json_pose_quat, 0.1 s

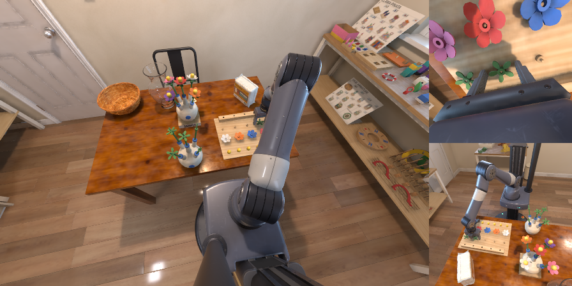R 540 -219 25, 0 -1 -100, -6 100 -1, 63. Base. Head -8 60. Camera 8 144 745, 50 -7 -86, -13 -99 0
{"arm": {"position": [0.540, -0.219, 0.025], "rotation": [0.000, 0.029, -1.000, 0.004], "gripper": 0.063}, "base": [0.000, 0.000, 0.000], "head": [-0.132, 1.042]}

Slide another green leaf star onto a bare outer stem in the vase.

{"arm": {"position": [0.539, -0.219, 0.025], "gripper": 0.039}}
